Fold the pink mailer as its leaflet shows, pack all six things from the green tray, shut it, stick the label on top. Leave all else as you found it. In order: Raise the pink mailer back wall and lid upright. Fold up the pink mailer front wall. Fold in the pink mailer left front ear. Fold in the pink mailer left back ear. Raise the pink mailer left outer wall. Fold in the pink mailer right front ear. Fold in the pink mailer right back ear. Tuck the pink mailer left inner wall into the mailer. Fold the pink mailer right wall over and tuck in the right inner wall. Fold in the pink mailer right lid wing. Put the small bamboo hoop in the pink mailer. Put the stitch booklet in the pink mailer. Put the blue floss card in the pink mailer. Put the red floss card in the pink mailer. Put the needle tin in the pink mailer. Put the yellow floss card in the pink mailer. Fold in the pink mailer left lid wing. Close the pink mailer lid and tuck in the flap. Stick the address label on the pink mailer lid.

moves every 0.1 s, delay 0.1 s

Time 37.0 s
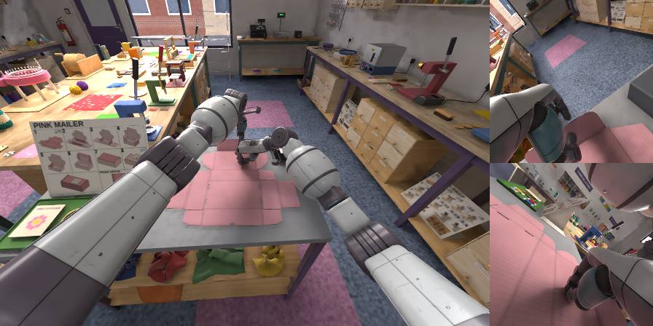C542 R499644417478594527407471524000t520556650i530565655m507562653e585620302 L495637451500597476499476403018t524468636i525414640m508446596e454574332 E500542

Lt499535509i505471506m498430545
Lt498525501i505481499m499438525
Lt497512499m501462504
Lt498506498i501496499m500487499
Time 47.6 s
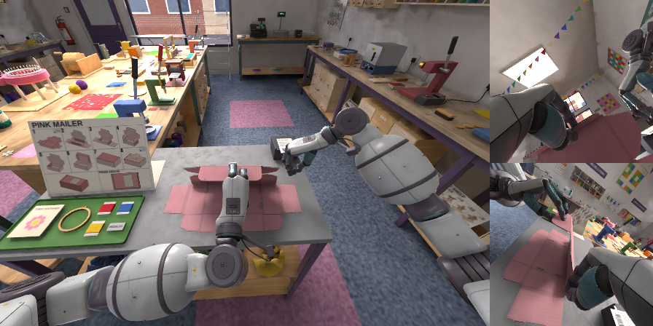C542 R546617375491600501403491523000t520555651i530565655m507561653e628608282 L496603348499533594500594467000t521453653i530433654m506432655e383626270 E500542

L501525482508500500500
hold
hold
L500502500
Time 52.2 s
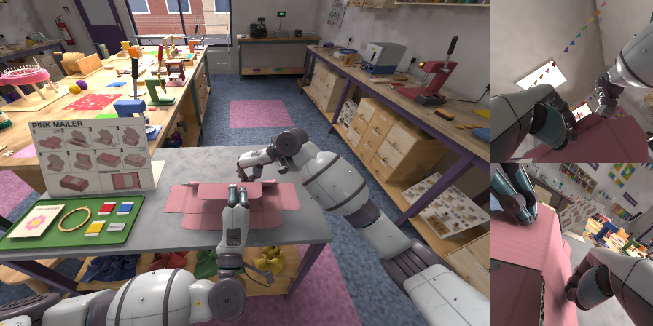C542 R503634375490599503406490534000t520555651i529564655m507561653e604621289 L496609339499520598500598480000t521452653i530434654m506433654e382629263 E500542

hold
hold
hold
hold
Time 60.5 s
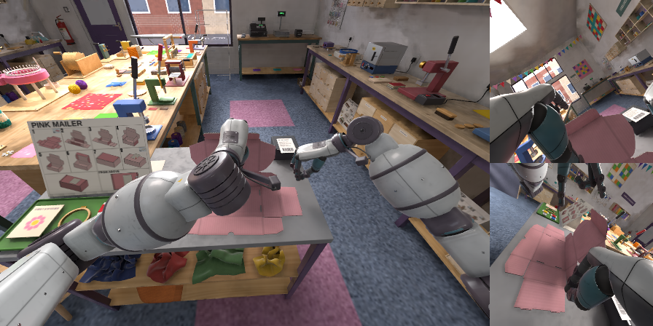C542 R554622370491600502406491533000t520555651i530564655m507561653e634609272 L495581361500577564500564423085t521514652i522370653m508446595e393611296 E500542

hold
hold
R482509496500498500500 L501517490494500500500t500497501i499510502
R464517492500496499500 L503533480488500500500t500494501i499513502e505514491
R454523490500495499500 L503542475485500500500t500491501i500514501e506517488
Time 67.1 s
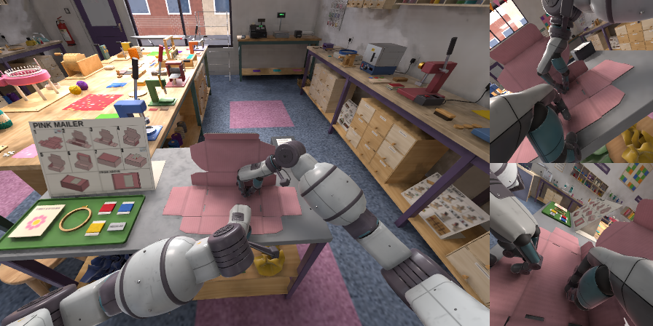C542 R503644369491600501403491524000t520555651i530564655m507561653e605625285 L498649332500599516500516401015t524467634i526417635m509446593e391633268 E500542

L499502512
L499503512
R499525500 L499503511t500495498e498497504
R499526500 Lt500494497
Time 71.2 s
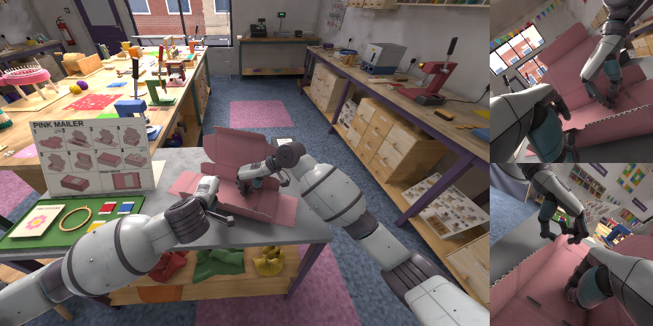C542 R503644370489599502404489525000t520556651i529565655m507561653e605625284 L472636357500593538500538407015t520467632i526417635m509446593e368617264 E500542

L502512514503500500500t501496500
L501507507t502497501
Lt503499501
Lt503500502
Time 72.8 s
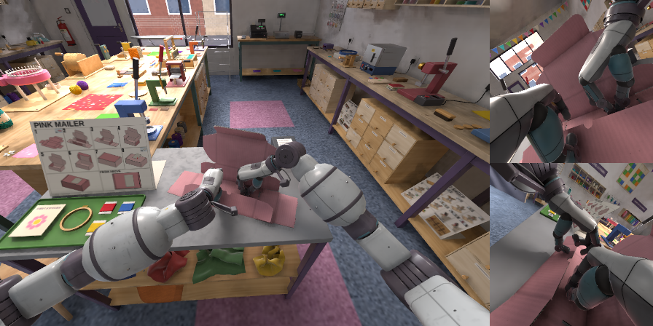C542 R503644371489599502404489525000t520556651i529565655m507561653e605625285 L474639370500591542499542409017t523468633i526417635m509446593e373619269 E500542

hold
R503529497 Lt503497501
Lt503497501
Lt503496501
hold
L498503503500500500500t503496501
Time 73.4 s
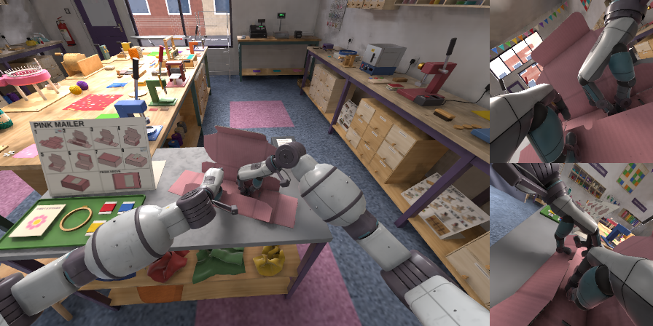C542 R503644370489599502404489525000t520556651i529565655m507561653e605625285 L474640371501591542499542409016t524467632i526417635m509446593e373618270 E500542

L493497496
L488496493496500500500t503496502
R503528497 L485497491491499500500t501498501
L483499492488499501500t500500501
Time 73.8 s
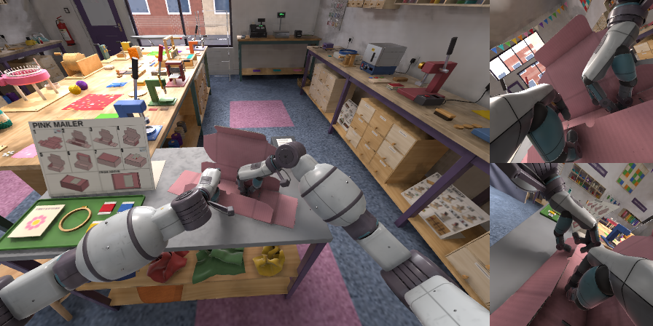C542 R503644370489599502404489525000t520556651i529565655m507561653e604625284 L471638368501591540499540409012t527464633i526417635m509446593e369616267 E500542

L484501492486499501500t499501500
L484504490485500500500t498502500e488483505
L485506488484500500500e488484503
L485508486484500501500t498501500e490486502
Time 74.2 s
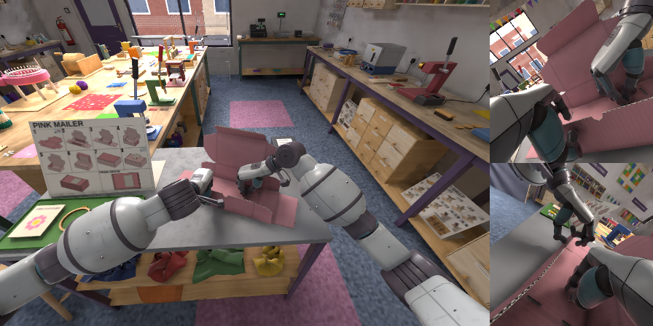C542 R503644370489599502404489525000t520556651i529565655m507561653e604625284 L464637363501597524500524403013t526465634i526417635m509446593e364610268 E500542

L486509486484500501500
L490509490488500500500m499500503
L495508497m499499504
Lt500501499m499499505
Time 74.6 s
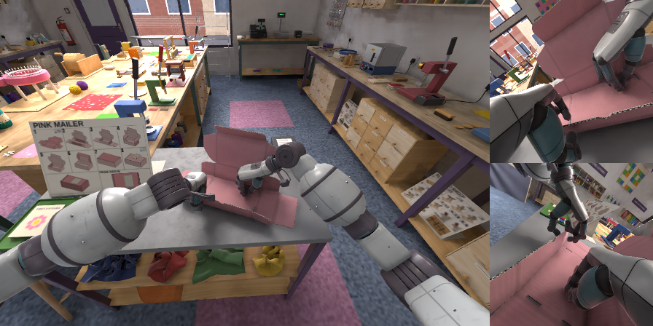C542 R503644370489599502404489525000t520556651i529565655m507561653e604625285 L459639356500600506500506400013t524466634i526417635m509446590e361605268 E500542

hold
Lm501500500
hold
L500503503m500500499
L500504504
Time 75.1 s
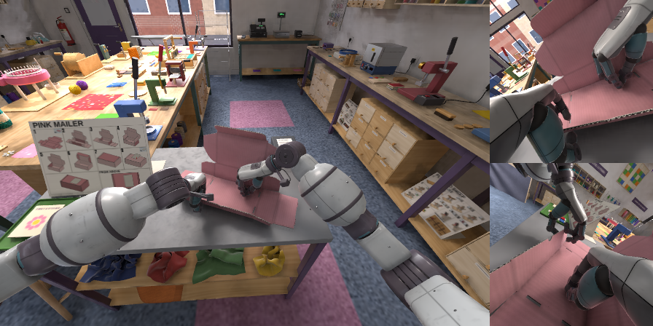C542 R503644370489599502404489525000t520556651i529565655m507561653e604625284 L459640355500600504500504400015t524466633i526417635m509446594e361605268 E500542

L501505504
hold
hold
hold
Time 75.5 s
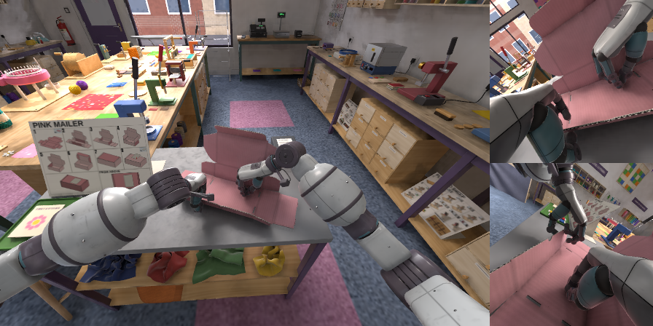C542 R503644370489599502404489525000t520556651i529565655m507561653e604625284 L459640356500600504500504400015t524466633i526417635m508446593e361606268 E500542

R503526497
R503522497
R503517497
R503512497 L500501502
R503509497
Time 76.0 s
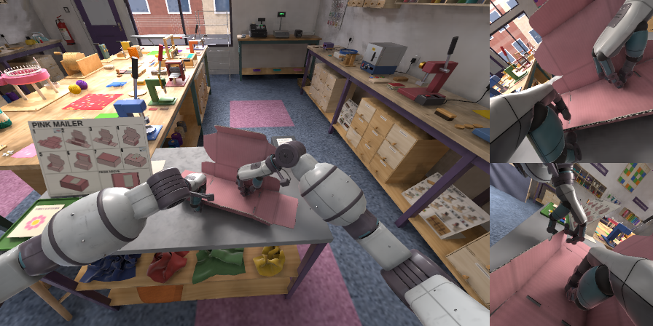C542 R503644369490599501404490525000t520556651i529565655m507561653e605625284 L459640356500600504500504400015t524466633i526417635m508446593e361606267 E500542

R503507497
R502506497
R501505498i499477489
hold
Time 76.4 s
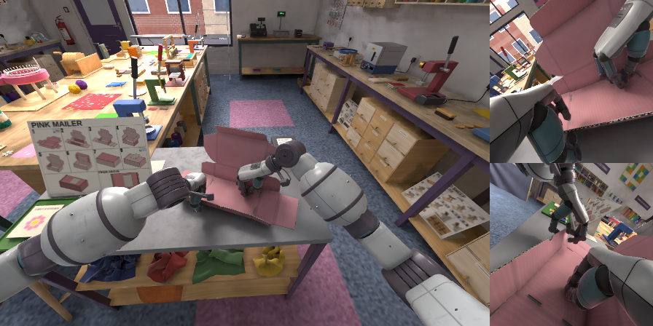C542 R503644368491600501403491524000t520556651i530565655m507561653e605624284 L459640356500600504500504400015t524467633i526417635m508446593e361605267 E500542

hold
L497501492
L495500484
L496500480
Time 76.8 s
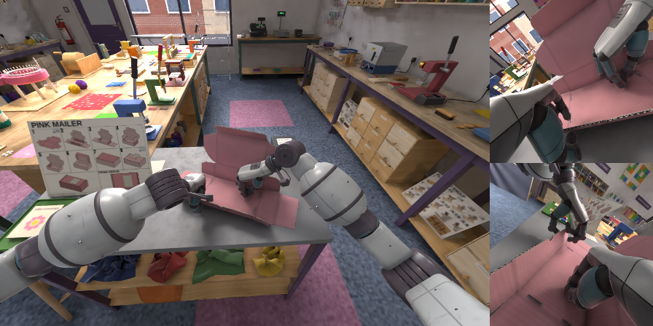C542 R503644368492600501403492524000t520556651i530565655m507561653e605624284 L458640354500600504500504400015t524467633i526417635m508446593e360605266 E500542

L500501481
L503501483
L506502484
L508502484
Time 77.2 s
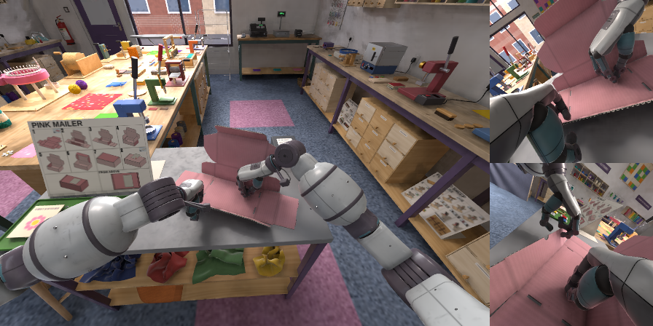C542 R503644368492600501403492524000t520556651i530565655m507561653e605624284 L458639346500600504500504400015t524467633i526416635m508446593e357605262 E500542

L509502485i500501500
L509502486e502503501
L508502488
L507501489i500502499
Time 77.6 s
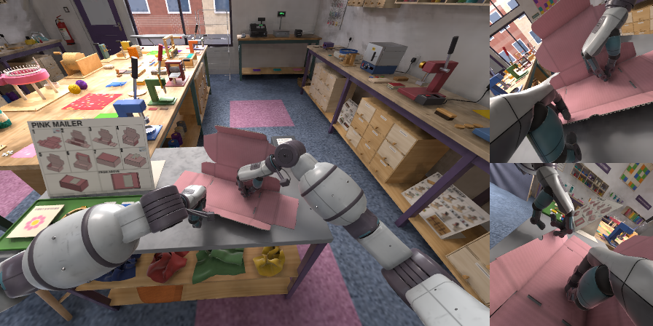C542 R503644368492600501403492524000t520556651i530565655m507561653e605624284 L461640340500600504500504400015t524467633i526416635m508446593e358606261 E500542

L507501490
L505502494
hold
Li500501500
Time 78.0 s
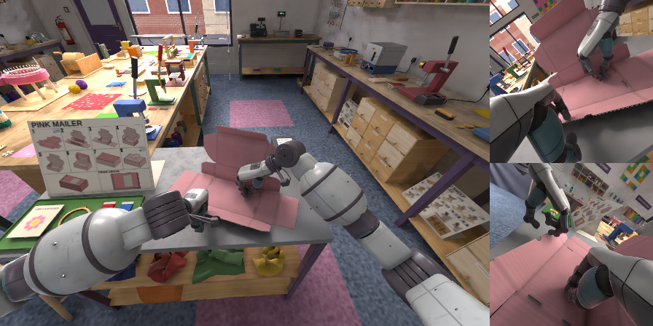C542 R503644368492600501403492524000t520556651i530565655m507561653e605624284 L464639337500600504500504400015t524467633i526417635m508446593e359607262 E500542

L500501500i499501500
Li499501501
hold
L500501499
L499501498
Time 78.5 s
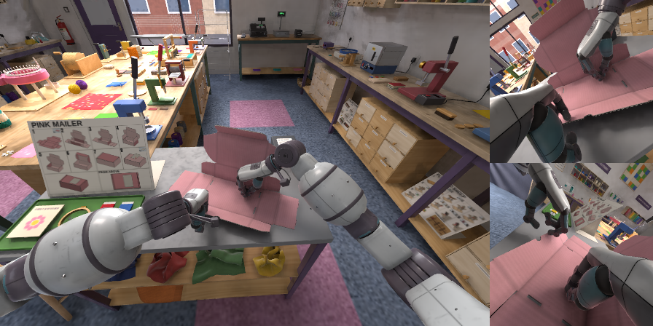C542 R503644368492600501403492524000t520556651i530565655m507561653e605624284 L464639337500600504500504400014t524467633i526418635m508446593e359608262 E500542

hold
hold
hold
L501500510497505501500
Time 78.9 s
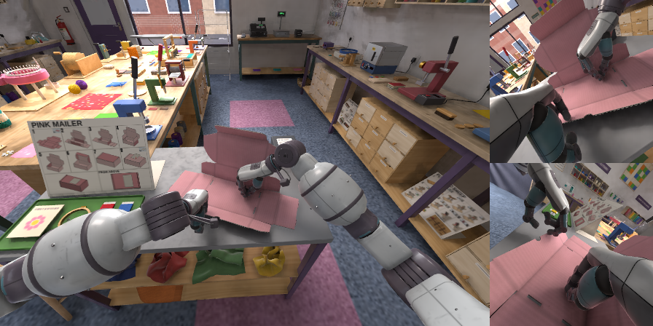C542 R503644368492600501403492524000t520556651i530565655m507561653e605624284 L464639336500600504500504400014t524467633i526418636m508446593e359607261 E500542

L502499519495509501500i500500499
L503497526494511501500
L503497525494511501500
L503497525494512500500
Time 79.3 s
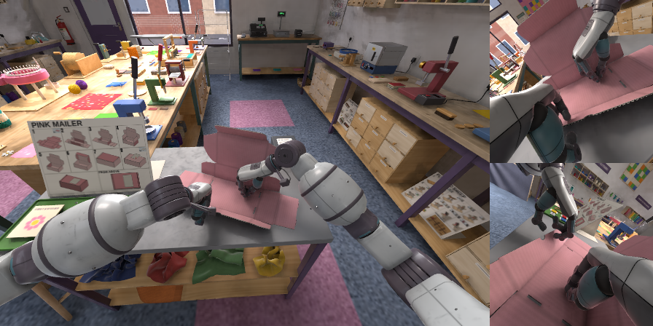C542 R503644368492600501403492524000t520556651i530565655m507561653e605624284 L464639343498600497487497401014t524467633i526418635m508446593e360605266 E500542

L502497524494512500500
L502497524494511501500e505489519
L503497523495510500500
L502498515497507500500
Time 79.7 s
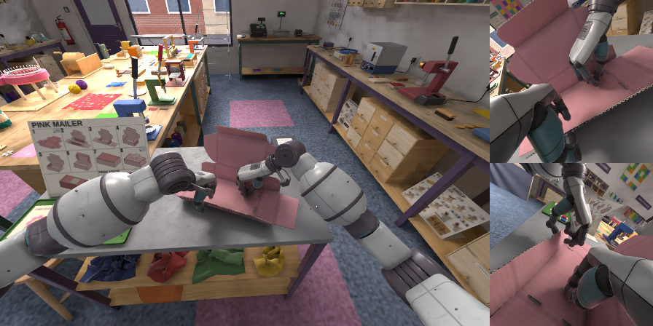C542 R503644368492600501403492524000t520556651i530565655m507561653e605625284 L465638353496599489471488405014t524467633i526418635m508446593e363602274 E500542

L500500506
hold
Lt499499501
hold
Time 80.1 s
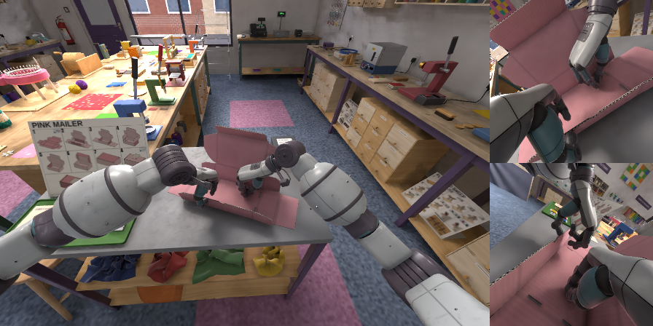C542 R503644368492600501403492524000t520556651i530565655m507561653e605624284 L466637355495599487467486407014t524467633i526418635m508446593e364601277 E500542

hold
Lt500501501i500498503
Lt501508509i499488512m500499513
Lt500523518i500472519m498488538
Lt502538517i502461514m497453555
Lt500532509i505469505m498429544
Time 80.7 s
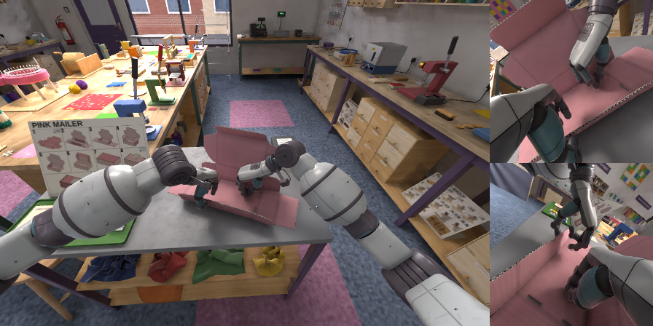C542 R503644368492600501403492524000t520556651i530565655m507561653e605624284 L465637355495599487467486406032t524476644i525403649m508445611e364601277 E500542

Lt498522500i504486500m500440520
Lt497510498i503495499m501472502
Lt497506498m500490499
hold
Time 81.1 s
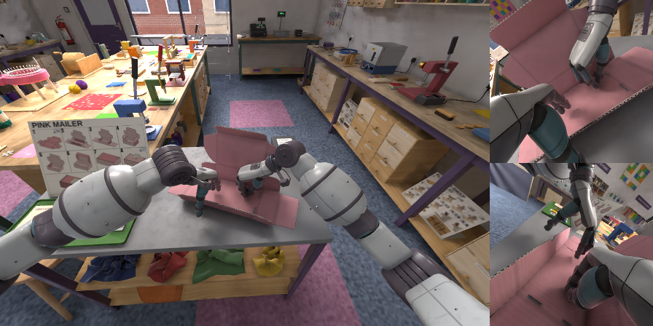C542 R503644368492600501403492524000t520556651i530565655m507561653e605624284 L466637355495599487467486406117t523511653i529372654m506374655e364601277 E500542

hold
Lt500501500i500498499
hold
hold
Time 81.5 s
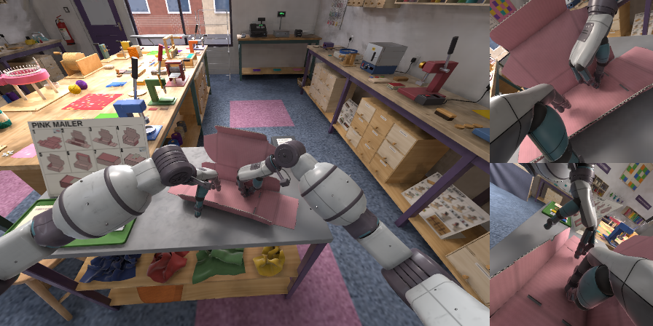C542 R503644368492600501403492524000t520556651i530565655m507561653e605624284 L466637355495599487467486406119t521514651i530373654m506370654e364601277 E500542

hold
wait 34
L501503500499500500500t500492501i500500499m500504500
L501505500t500488501i500503499m500507500
L501506500498500501500t500487501i500506499m500510500
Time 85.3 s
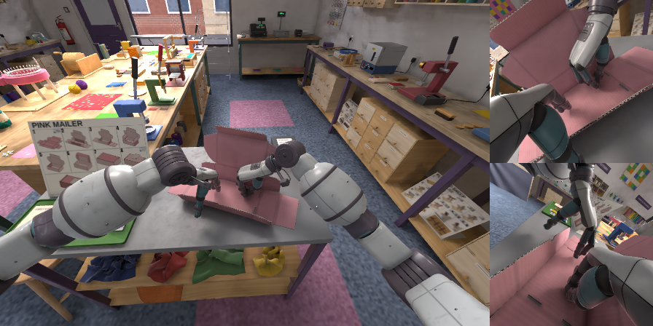C542 R503644368492600501403492524000t520556651i530565655m507561653e605624284 L466637355495599487467486407118t522512652i530376655m506371654e364601277 E500542

L500506500498500501500t500489500i500506498m500510500
L500506500t500489500i500507499m500511500
L500505500499500500500t500489500i500508500m500511500
L501503500499500500500t500489500i500510500m500511500
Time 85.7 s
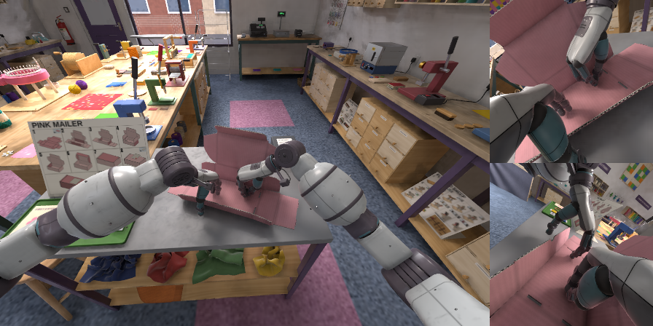C542 R503644368492600501403492524000t520556651i530565655m507561653e605624284 L466640355495599485467484407091t522496653i530385654m506384654e364601277 E500542

Lt500489500i500511500m500510500
Lt500489500i500511500m500510500
Lt500491500i500511500m500511500
Lt500491500i500511500m500511500
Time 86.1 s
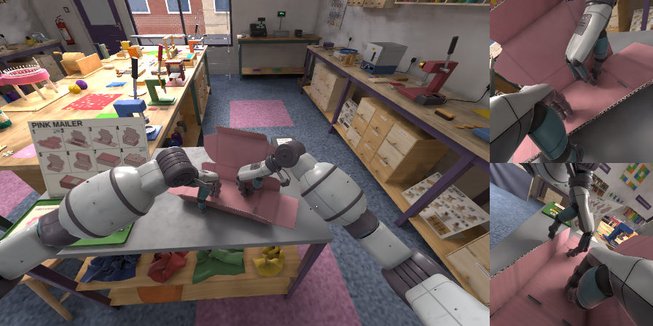C542 R503644368492600501403492524000t520556651i530565655m507561653e605624284 L466641355495599484467483407064t522482653i530398654m506398654e365602277 E500542

Lt500492500i500510500m500511500
Lt500492500i500510500m500511500
Lt500492500i500511500m500511500
Lt500491500i500511500m500510500
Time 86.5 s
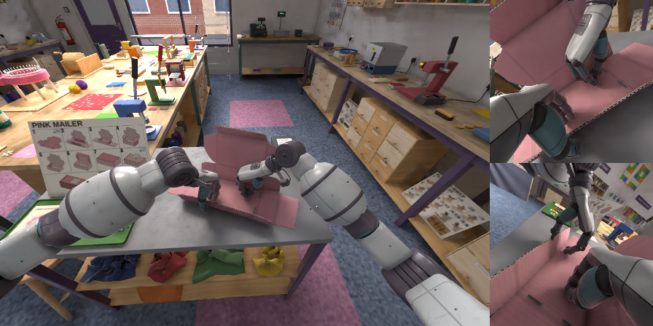C542 R503644368492600501403492524000t520556651i530565655m507561653e605624284 L466641355495599484467483407039t522472653i530412654m506412654e365602277 E500542

Lt500492500i500504500m500505500
Lt500497500i500504500m500503500
Lt500500499i500501499m500500499
Lt501491497i500507498m500503499
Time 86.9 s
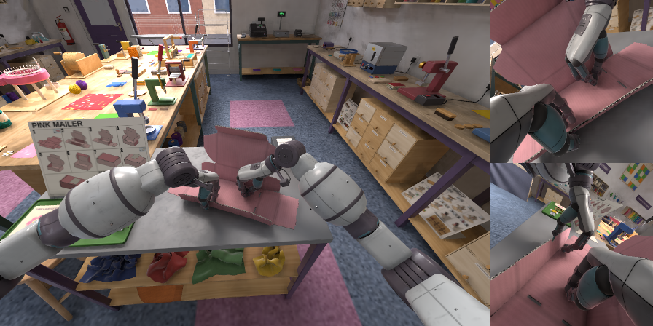C542 R503644368492600501403492524000t520556651i530565655m507561653e605624284 L466641355495599484467483407022t522463653i530421654m506421654e365602277 E500542

Lt502479493i500514495m500508497
Lt503472490i500518494m500511496
Lt502479492m500508497
Lt501488497i500509498m500503500
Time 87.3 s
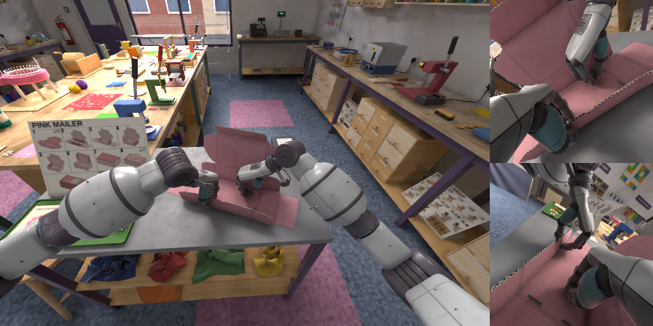C542 R503644368492600501403492524000t520556651i530565655m507561653e605624284 L466641355495599484467483407000t523451649i530431651m506429651e365602277 E500542

Lt500495499i499506499m500500501
Lt500494499i499507499m500502501
Lt501492498i500509498m500503500
Lt501491497
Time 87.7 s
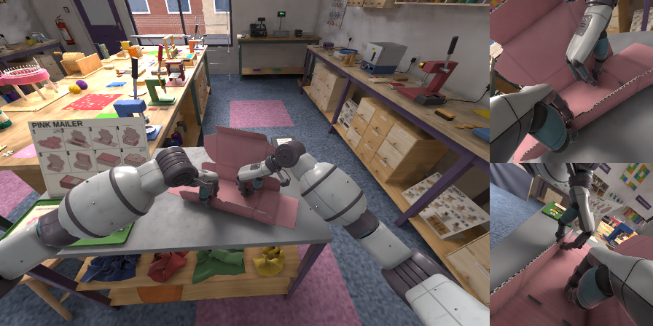C542 R503644368492600501403492524000t520556651i530565655m507561653e605624284 L466640355495599484468483407000t522451650i529431653m506430652e365602277 E500542

Lt501489496i500509497m500503499
Lt501488496
hold
R501500500
R501493500
R500492500
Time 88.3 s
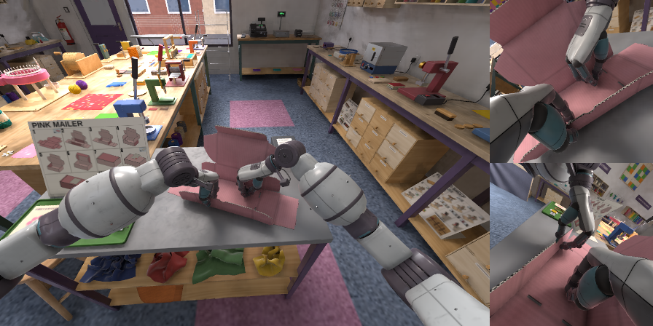C542 R504644368492600501403492524000t520556651i530565655m507561653e605624284 L466640355495599484468483407000t522452651i530432653m506432653e365602277 E500542

R500495500
R502499501 L504502498499498500500
R506500503 L509502495500495500500
R508500504 L512502493500492501500
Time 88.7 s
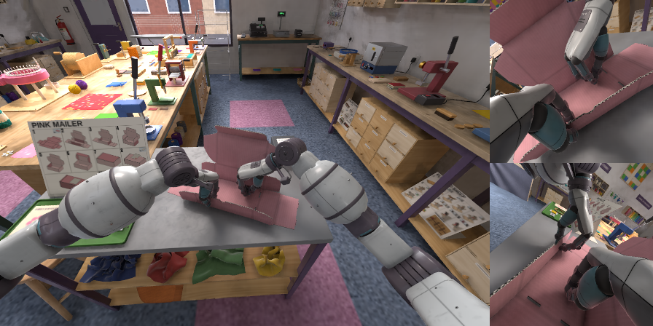C542 R504642368492600501403492524000t520556651i530565655m507561653e605624285 L466640355495599484469483407000t522452651i530433653m506432653e365602278 E500542

R508501504 L513501493500492501500
R508501504501499500500 L513501494499492500500
R508501504 L513501494499492500500
R508501504 L513501494499492500500
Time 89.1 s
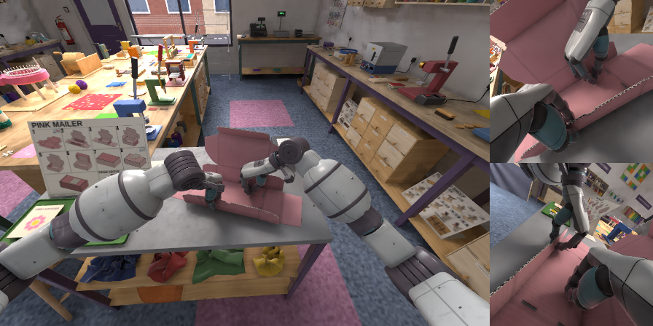C542 R507642370492600501403492523000t520556651i530565655m507561653e607623285 L471640352497599483479483404000t522452651i530433653m505431653e369606279 E500542

R508500504 L514501494500492501500
R509500503 L513501494500492501500
R508500503 L513501495500492500500
R506501502 L513501495500492500500
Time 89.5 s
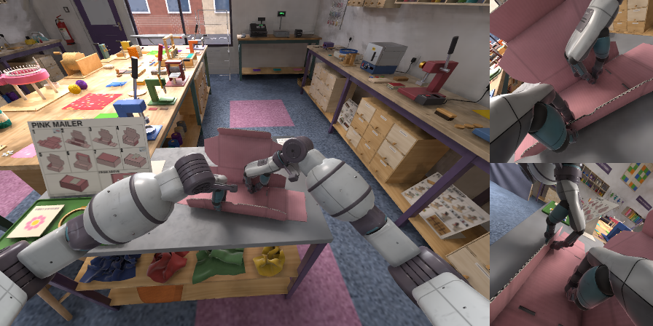C542 R511642371492600502403492523000t520556651i530565655m507561653e608622284 L477640350499599483490483402000t522452651i530433653m505431653e375610282 E500542

L513501495500492500500e514507508
L509501496
L504501498499498501500
hold
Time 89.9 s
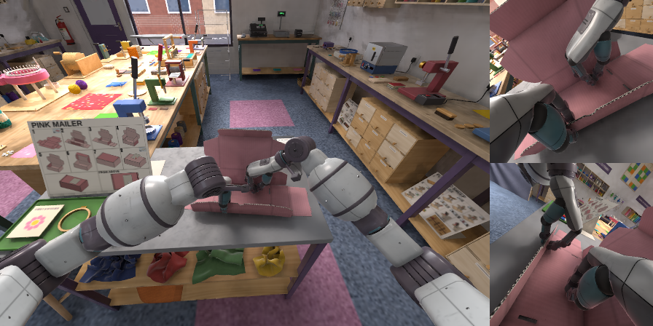C542 R512642371492600502403492523000t520556651i530565655m507561653e609622284 L482640348501599483501483401000t522452651i530433653m505431653e380612284 E500542

hold
L499501500500497500500
L499501500500495500500
L498501500500493500500
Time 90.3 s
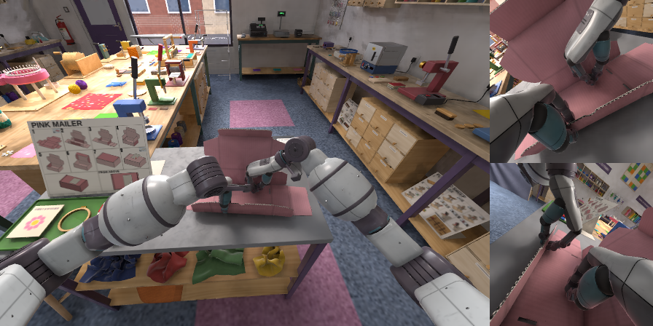C542 R512642372492600502403492523000t520556651i530565655m507561653e609622284 L482640348500599483502483402000t522452651i530433653m505431653e381612285 E500542

L498501500500494500500
L499501500499496500500m501505499
hold
hold
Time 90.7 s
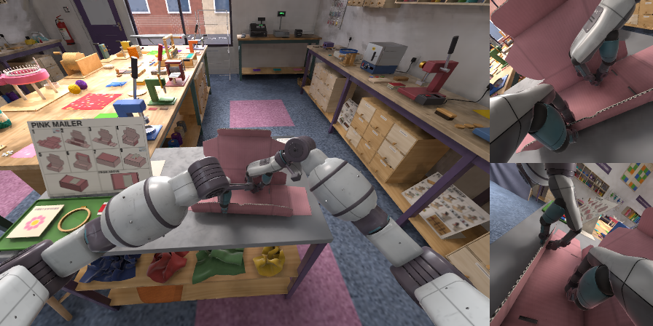C542 R512642372492600502403492523000t520556651i530565655m507561653e609622284 L482640348502599483510483402000t522452651i530434653m506430653e382614284 E500542

R502502498500504500500
R504503495500508500500
R504503495500507500500
hold
